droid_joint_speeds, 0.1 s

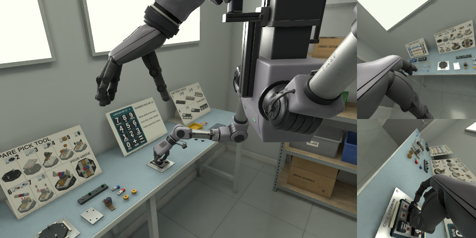R joints -5 18 102 34 -53 -48, 479 -328 33, 28 -16 -95, 75 66 11, 5, tips 16 32 109, 22 58 109, 5 45 63, -12 43 56, -28 40 51. L joints 12 142 108 -45 52 -166, 411 317 631, 0 0 -100, -100 0 0, 96, tips 15 12 123, 26 -105 124, 5 -106 125, -16 -106 122, -40 -102 103. Torso joints 609. Base. Camera 306 742 759, 5 -92 -39, -100 -4 -3

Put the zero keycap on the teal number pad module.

[-0.19, 0.08, 0.11, 0.23, 0.25, -0.14, 1.00, 0.000, 0.000, 0.000, 0.000, 0.000, 0.000, 0.000, 0.000, 0.000, 0.000, 0.000, 0.000, 0.000, 0.000, 0.000, 0.01, -0.01, 0.01, -0.01, 0.01, 0.01, 0.00, 0.000, 0.000, 0.000, 0.000, 0.000, 0.000, 0.000, 0.000, 0.000, 0.000, 0.000, 0.000, 0.000, 0.000, 0.000, 0.000, 0.000, 0.000, 0.00]
